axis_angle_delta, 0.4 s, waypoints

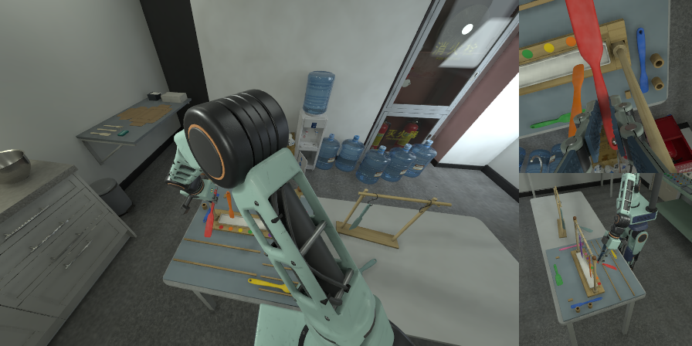R 434 432 1011, 42 1 -91, -1 100 0, 13. Base. Camera 2 150 1598, 73 13 -67, 17 -98 0

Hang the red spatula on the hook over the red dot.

position: 0.9 -0.1 -1.6; rotation: -0.01 -1.00 -0.01 12.5; gripper: 1.0
base: 0.0 0.1 0.0
